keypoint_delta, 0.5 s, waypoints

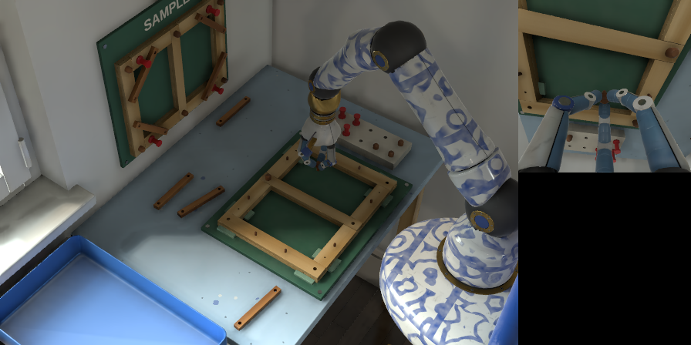R 143 1287 1260, 0 100 0, -57 0 82, 9, tips 0 -13 146, 11 6 146, -11 6 147. Base. Camera 1352, 0 72 69, 100 0 0

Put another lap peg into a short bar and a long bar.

R330501389494499507504499491t500508496i489493493m512493493 B500500500
